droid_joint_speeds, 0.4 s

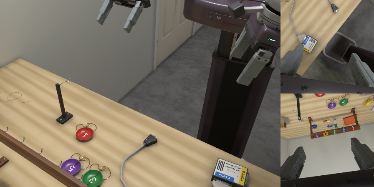R joints 85 -1 51 130 -75 -52 1, 240 -393 342, 78 -13 -62, 18 98 2, 94. L joints -24 12 22 117 35 26 102, 340 -2 352, 2 -28 -96, -95 -31 7, 94. Torso joints 894. Base. Camera 964 0 729, -72 -30 -63, -39 92 1

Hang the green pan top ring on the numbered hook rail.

[0.10, 0.01, -0.02, 0.02, -0.10, -0.02, -0.01, 0.00, -0.03, -0.06, 0.01, 0.06, 0.02, -0.03, 0.00, 0.00, 0.000, 0.188, 0.000, 0.003]
